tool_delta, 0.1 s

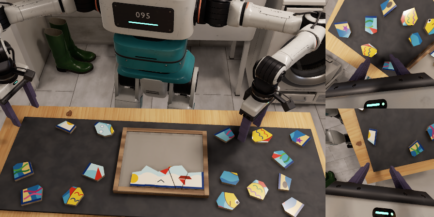R -449 832 683, 0 100 0, -43 0 -90, 77. L 277 849 628, -1 100 0, -69 -1 -72, 75. Base. Camera 916, 0 76 65, 100 0 0

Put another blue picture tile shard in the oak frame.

R500500500500500500500 L513469508501500508500 B500500500
